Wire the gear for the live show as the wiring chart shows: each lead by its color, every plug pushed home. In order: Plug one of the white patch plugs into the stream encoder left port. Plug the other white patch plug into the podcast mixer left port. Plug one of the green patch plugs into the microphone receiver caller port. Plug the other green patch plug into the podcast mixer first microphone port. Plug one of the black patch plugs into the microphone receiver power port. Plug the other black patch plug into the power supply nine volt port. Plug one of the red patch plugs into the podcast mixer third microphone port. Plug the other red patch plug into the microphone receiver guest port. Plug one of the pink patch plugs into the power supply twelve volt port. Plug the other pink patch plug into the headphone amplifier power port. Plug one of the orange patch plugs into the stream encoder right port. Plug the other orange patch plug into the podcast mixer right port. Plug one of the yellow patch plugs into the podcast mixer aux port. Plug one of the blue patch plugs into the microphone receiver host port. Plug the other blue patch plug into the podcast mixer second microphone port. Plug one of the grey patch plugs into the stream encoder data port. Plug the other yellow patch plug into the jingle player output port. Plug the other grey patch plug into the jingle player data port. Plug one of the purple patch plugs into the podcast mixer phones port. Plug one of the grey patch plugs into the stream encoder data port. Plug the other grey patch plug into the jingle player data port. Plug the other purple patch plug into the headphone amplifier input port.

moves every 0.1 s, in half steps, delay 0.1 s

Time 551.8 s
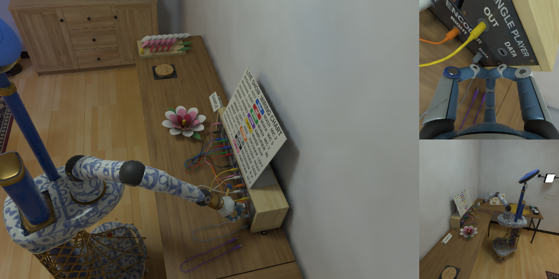C548 R557826430572568513543471415000t500493632i505502632m495506632e447734415

R501506508499500509500t500507496i491496493m508492493e490548435
R506490498500504511500t500502499i497500498m502495498e483558425
R508482492502504510500t500501499i498501499m500496498
R506486498503504512500t500501499
R506492504502502514500t500501498
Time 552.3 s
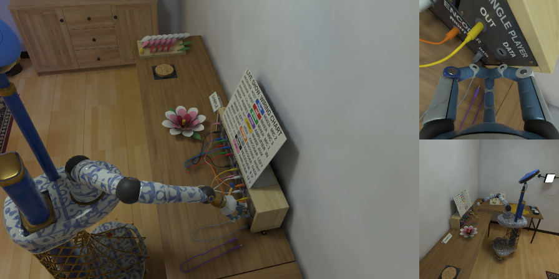C548 R557825430565575512544475413000t500491633i505503632m493504633e445744402

R506494504502502514500i498499498
R506494504501504513500m502498498
R506494504501504513500
R506492504501502513500
R505494502503502512500t500502499
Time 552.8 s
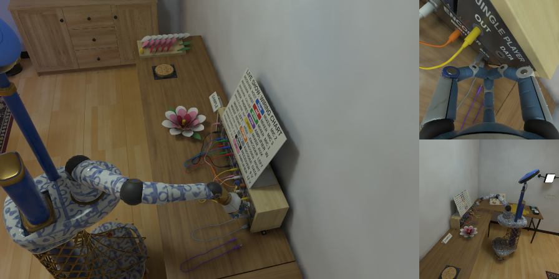C548 R559823431555583511544483412000t500491632i506503632m493503632e448748404

R504500500
R504504498
R502504499
R501504497
R501504497
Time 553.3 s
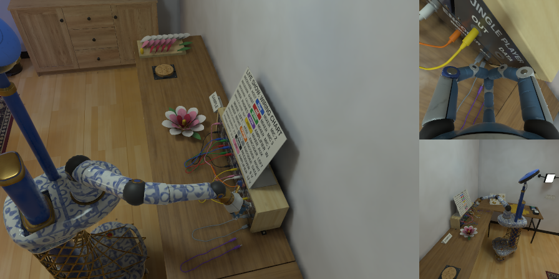C548 R559824431554583512544484412000t500491632i506503632m493503632e449750405

R503504497
R504504498
R502506499
R502506499
R503504497
